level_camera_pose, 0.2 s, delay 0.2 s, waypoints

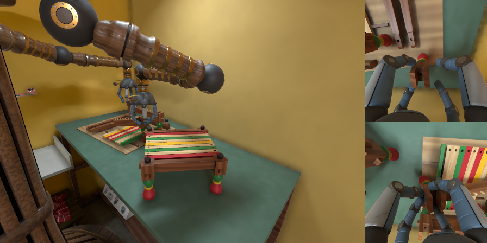R -204 383 949, 1 100 0, -22 0 98, 33, tips 0 -20 171, 30 -11 174, -6 32 175, -15 -3 169. L -413 378 1382, 0 100 0, -100 0 -5, 77, tips 0 48 179, 48 0 178, 0 -48 179, -48 0 179. Base. Camera 517, 1 37 93, 100 -3 0
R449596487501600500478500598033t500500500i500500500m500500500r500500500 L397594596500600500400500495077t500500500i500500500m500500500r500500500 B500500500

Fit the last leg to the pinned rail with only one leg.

R449596487500600500477499597018t500501500i468527479m519464475r500501501 L397596596500600500400500495076t500501499m499501499r501499500
